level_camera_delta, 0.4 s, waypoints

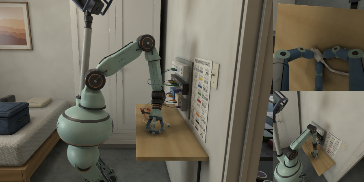R 110 536 1161, -15 80 -58, 20 60 78, 24, tips 0 -20 131, 19 9 131, -15 10 130. Base. Camera 1344, 0 23 97, 100 -1 0

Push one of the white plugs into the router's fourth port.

R503502506500503500502t500501500i498505501m499500502 B500500500
